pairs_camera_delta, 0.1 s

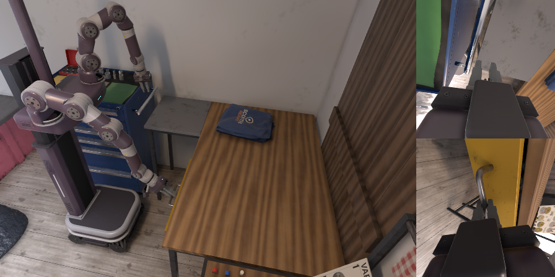R -189 301 1418, 73 61 31, 66 -50 -57, 12. L -400 -317 1707, 7 68 73, 100 -4 -6, 20. Base. Camera 1865, 3 -77 -64

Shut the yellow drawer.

R: position x=+4 y=+0 z=+2 rotation rx=+0.5 ry=+0.0 rz=+0.1 grip=-12 | L: position x=+1 y=+0 z=+0 rotation rx=+0.0 ry=-0.1 rz=+0.1 | base forward=+0 left=+0 turn_left=+0.0
